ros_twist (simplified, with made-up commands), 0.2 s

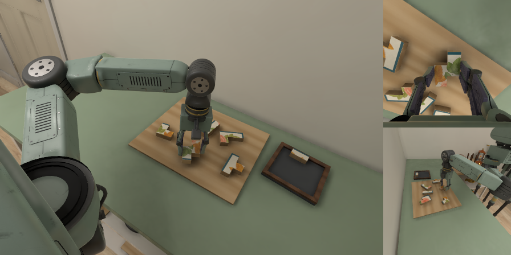R 611 47 54, 0 0 -100, -65 76 0, 55. Base. Camera 219 -235 581, 59 44 -68, 66 -75 9

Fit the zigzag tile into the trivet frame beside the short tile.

twist: {linear: {x: 0.068, y: -0.085, z: 0.068}, angular: {x: 0.00, y: 0.00, z: 0.77}}
gripper: {position: 0.050}
cmd_vel: {linear: {x: 0.000, y: 0.000}, angular: {z: 0.00}}
